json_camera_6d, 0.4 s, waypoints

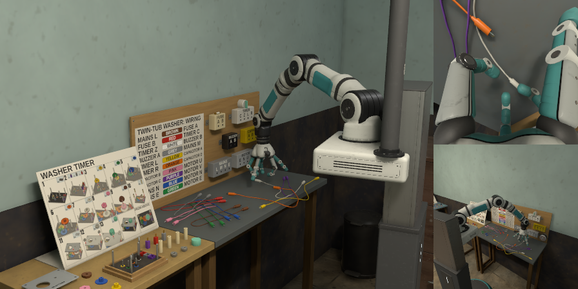R 214 141 2445, 4 98 17, -68 -10 73, 44, tips 0 -30 132, 110 -36 132, 18 25 132, -17 25 132, -111 -36 130. Base. Camera 721, 0 -97 -22
{"arm": {"position": [0.214, 0.141, 2.445], "rotation": [-0.735, 0.149, -0.661, -0.677, -0.101, 0.729], "gripper": 0.044, "thumb": [0.000, -0.030, 0.132], "index": [0.110, -0.036, 0.132], "middle": [0.018, 0.025, 0.132], "ring": [-0.017, 0.025, 0.132], "little": [-0.111, -0.036, 0.130]}, "base": [0.000, 0.000, 0.000]}

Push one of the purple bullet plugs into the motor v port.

{"arm": {"position": [0.214, 0.125, 2.441], "rotation": [-0.735, 0.148, -0.662, -0.677, -0.098, 0.730], "gripper": 0.042, "thumb": [0.000, -0.030, 0.132], "index": [0.113, -0.036, 0.129], "middle": [0.017, 0.023, 0.132], "ring": [-0.016, 0.022, 0.132], "little": [-0.111, -0.036, 0.130]}, "base": [0.000, 0.000, 0.000]}
